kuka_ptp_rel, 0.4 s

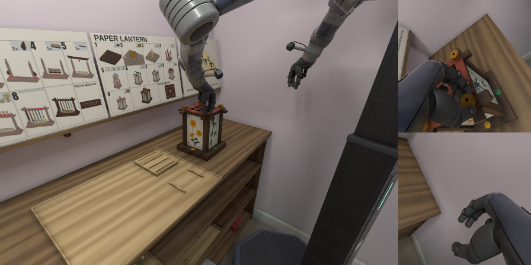R joints -97 76 139 132 -24 -33 -30, 303 -198 327, 0 0 -100, 83 -56 0, 34, tips 15 23 125, 24 71 126, 6 71 125, -10 40 67, -21 39 60. L joints 75 60 -116 87 91 -41 -58, 410 224 233, -1 1 -100, -44 90 1, 17, tips 16 -30 124, 24 -62 125, 6 -63 126, -10 -40 59, -21 -40 53. Torso joints 835. Base. Camera -255 693 498, 76 -49 -41, -53 -85 3

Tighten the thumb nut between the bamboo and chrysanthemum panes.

R: PTP_REL {A1 -0.06, A2 -0.24, A3 0.19, A4 -0.20, A5 0.22, A6 0.05, A7 0.06}
R: GRIP(33.8)
L: PTP_REL {A1 -16.99, A2 1.32, A3 8.37, A4 -17.13, A5 12.71, A6 -26.43, A7 -40.64}
L: GRIP(2.2)
L: SET_thumb({thumb_x 0.0, thumb_y -2.0, thumb_z -1.0})
L: SET_index({index_x -0.1, index_y 1.0, index_z -0.9})
L: SET_middle({middle_x 0.0, middle_y 1.0, middle_z 0.0})
L: SET_ring({ring_x -0.9, ring_y -1.6, ring_z -2.1})
L: SET_little({little_x -0.4, little_y -1.2, little_z -1.0})
SET_torso({t1 1.3})
